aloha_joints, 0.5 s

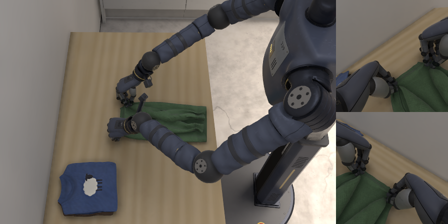R joints 36 21 -60 65 35 -37 36, 593 -85 18, -7 22 -97, 98 19 -2, 0, tips 15 37 125, 21 50 126, 3 53 126, -12 47 122, -28 49 110. L joints 41 17 -69 62 27 -38 54, 599 42 18, -5 -23 -97, -99 10 3, 0, tips 15 -35 126, 21 -48 125, 4 -51 126, -13 -49 122, -28 -49 110. Torso joints 851. Base. Camera 407 780 1327, 1 -54 -84, -100 -9 4
[0.719, 0.291, -1.202, 1.087, 0.474, -0.671, 0.944, 0.00, 0.015, -0.035, 0.126, 0.021, -0.048, 0.125, 0.004, -0.051, 0.126, -0.013, -0.049, 0.122, -0.028, -0.049, 0.110, 0.633, 0.371, -1.040, 1.140, 0.604, -0.648, 0.626, 0.00, 0.015, 0.037, 0.125, 0.021, 0.050, 0.126, 0.003, 0.053, 0.126, -0.012, 0.047, 0.122, -0.028, 0.049, 0.110, 0.851, 0.000, 0.000, 0.000]

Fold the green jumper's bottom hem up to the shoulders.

[0.716, 0.290, -1.204, 1.077, 0.478, -0.668, 0.940, 0.00, 0.017, -0.057, 0.119, 0.020, -0.039, 0.121, 0.004, -0.048, 0.124, -0.013, -0.047, 0.122, -0.028, -0.049, 0.110, 0.631, 0.369, -1.043, 1.129, 0.609, -0.646, 0.621, 0.00, 0.016, 0.057, 0.119, 0.020, 0.041, 0.122, 0.004, 0.047, 0.124, -0.012, 0.047, 0.122, -0.028, 0.050, 0.110, 0.851, 0.000, 0.000, 0.000]
